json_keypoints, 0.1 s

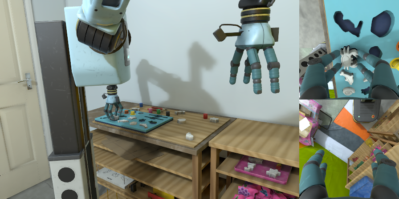R 412 -292 361, 0 0 -100, 0 100 0, 112, tips 19 -66 131, 19 66 131, -19 66 131, -19 -66 131. L -24 552 54, 0 -1 -100, 65 76 0, 39, tips 19 28 131, 19 -28 131, -19 -28 131, -19 28 131. Base. Camera 153 -816 452, 3 97 -22, 100 -4 -4
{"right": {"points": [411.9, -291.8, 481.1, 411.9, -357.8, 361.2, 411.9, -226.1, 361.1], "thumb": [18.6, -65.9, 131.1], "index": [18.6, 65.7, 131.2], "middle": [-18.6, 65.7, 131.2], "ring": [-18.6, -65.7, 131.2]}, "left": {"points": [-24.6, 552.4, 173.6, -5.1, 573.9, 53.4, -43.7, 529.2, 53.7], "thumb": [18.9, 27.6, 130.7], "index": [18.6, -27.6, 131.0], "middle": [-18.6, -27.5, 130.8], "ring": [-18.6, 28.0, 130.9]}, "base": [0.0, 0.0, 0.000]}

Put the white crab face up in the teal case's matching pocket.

{"right": {"points": [412.0, -291.9, 481.0, 412.1, -357.9, 361.1, 412.1, -226.2, 360.9]}, "left": {"points": [-24.7, 553.0, 173.6, -9.8, 568.8, 53.5, -38.6, 535.0, 53.7], "thumb": [18.7, 17.9, 128.6], "index": [18.6, -11.7, 127.1], "middle": [-18.6, -11.7, 127.2], "ring": [-18.6, 12.0, 127.3]}, "base": [-0.1, -0.2, 0.000]}
